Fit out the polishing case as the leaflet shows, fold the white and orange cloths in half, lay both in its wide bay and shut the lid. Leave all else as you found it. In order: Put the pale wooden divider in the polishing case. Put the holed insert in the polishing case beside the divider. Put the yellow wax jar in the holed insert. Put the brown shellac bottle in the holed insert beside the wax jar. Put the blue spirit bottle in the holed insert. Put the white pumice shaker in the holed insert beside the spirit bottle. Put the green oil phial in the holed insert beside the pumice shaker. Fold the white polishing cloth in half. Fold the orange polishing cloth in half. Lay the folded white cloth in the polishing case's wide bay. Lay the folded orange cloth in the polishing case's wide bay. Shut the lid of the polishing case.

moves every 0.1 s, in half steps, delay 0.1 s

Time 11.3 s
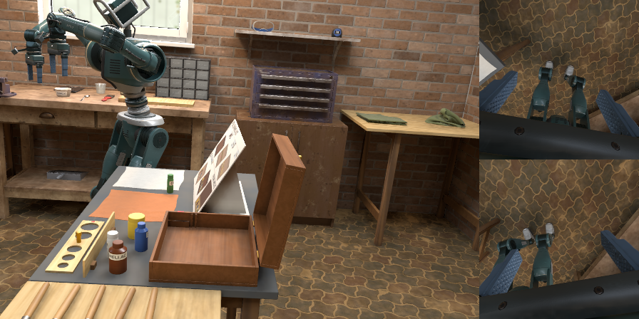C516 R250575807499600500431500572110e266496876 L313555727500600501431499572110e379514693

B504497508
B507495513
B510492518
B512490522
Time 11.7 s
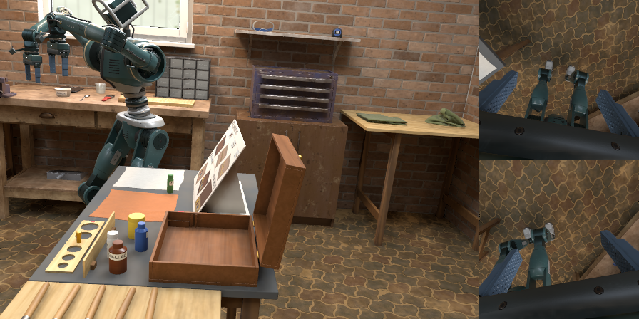C516 R247575802499600500428500570110e260496872 L313555725500600501428499569110e380514693

B514488527
B517486531
B519485535
B521484539
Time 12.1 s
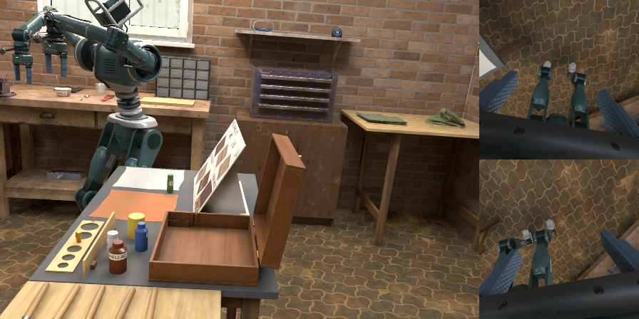C516 R238575788499600500421500561110e245496861 L312555718500600501421499561110e382514694

B523482543
B526480548
B528479552
B530477555
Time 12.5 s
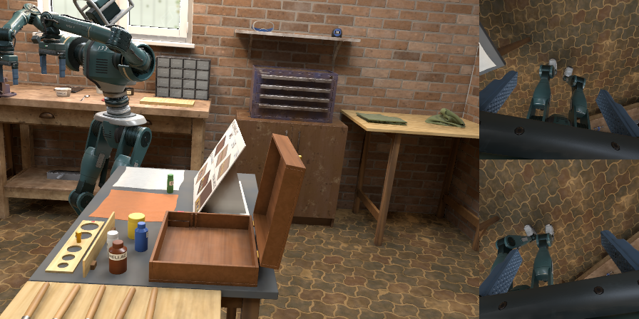C516 R229575766500600500413500549110e226496840 L313555708500600501413499548110e385514695

B532476558
B534475561
B536473565
B537472568
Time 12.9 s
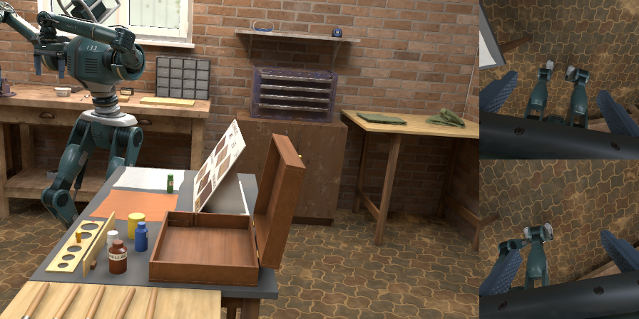C516 R222575736500600500405500531110e205496809 L315555696499600501405499531110e389514697

B538472570
B540471573
B542470576
B542469577
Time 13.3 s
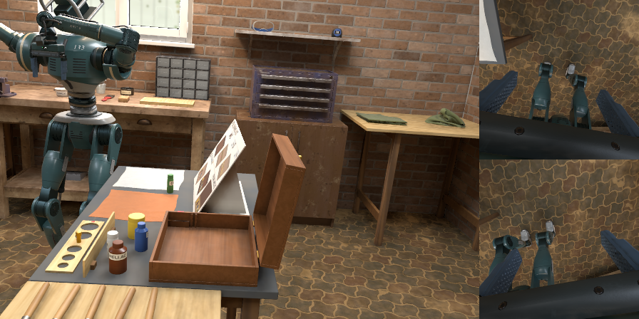C516 R221575700500600499400500508110e188496768 L321555682499600501400499508110e393514700

B543468578
B544468580
B545468581
B547467583
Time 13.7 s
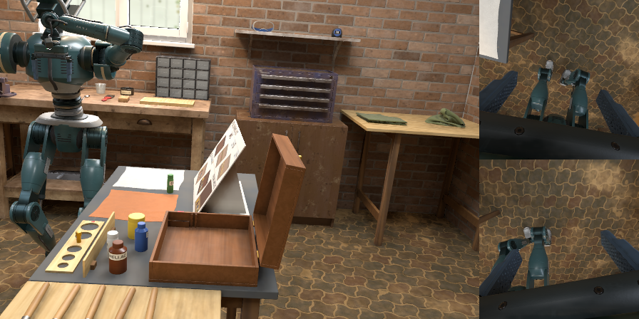C516 R228575667500600499401500486110e181496720 L330555671499600500401499486110e396514705

B547467583
B547466585
B546466585
B547466585
